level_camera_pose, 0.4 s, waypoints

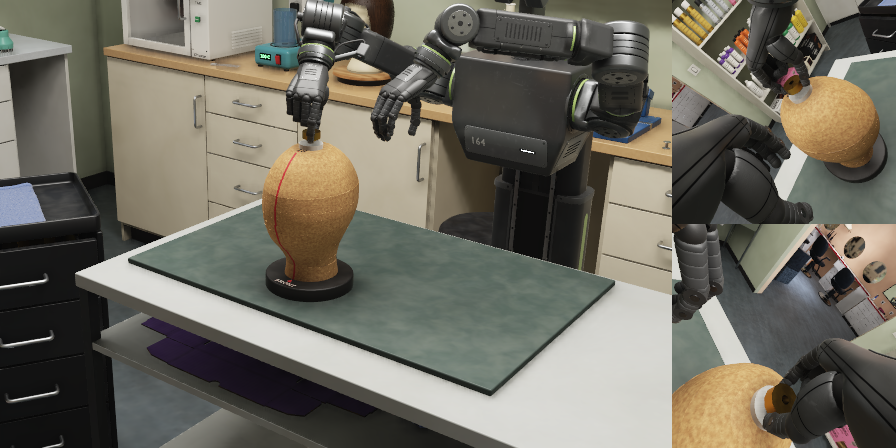R -29 437 1559, -3 100 0, -19 -1 -98, 14, tips 12 23 105, 13 62 106, 5 38 58, -9 35 52, -18 34 47. L 113 428 1550, 0 100 1, 91 0 41, 45, tips 13 -10 104, 18 -68 105, 3 -68 106, -11 -69 102, -23 -70 91. Base. Camera 1591, 1 36 93, 100 -2 0
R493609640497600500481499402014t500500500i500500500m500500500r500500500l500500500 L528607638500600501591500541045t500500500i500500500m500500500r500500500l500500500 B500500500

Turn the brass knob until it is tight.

R493609640497600500481499402020t499496500i502505500l501500499 Li500499500
